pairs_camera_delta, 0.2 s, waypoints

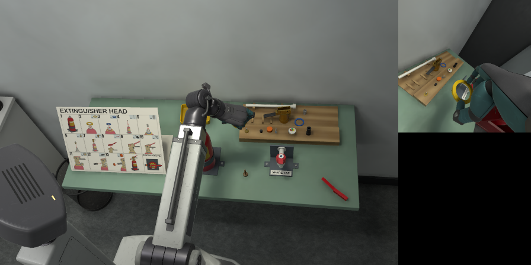R 144 -38 1588, 17 44 88, 98 -7 -16, 23, tips 16 18 107, 16 80 105, 7 32 73, -8 29 67, -17 31 59. Base. Camera 1557, -15 -54 -83

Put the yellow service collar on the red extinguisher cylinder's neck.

position x=-61 y=+4 z=-19 rotation rx=+0.1 ry=+1.5 rz=+3.3 grip=-14 thumb thumb_x=+0 thumb_y=+4 thumb_z=-1 index index_x=+1 index_y=-6 index_z=-1 middle middle_x=+0 middle_y=+0 middle_z=+1 ring ring_x=+0 ring_y=+0 ring_z=-1 little little_x=+1 little_y=+0 little_z=+1 | base forward=+0 left=+0 turn_left=+0.0
